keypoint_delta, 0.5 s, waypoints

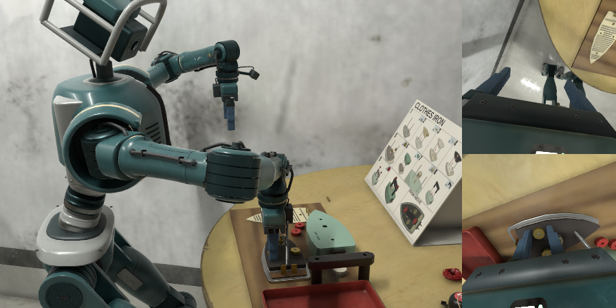R 74 637 1070, -1 100 0, -2 0 100, 31. L -22 459 1538, 0 100 1, 10 1 -99, 110. Base. Camera 1467, -1 35 94, 100 4 0

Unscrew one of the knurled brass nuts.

R500500500469500516532500484 L500500500 B500500500
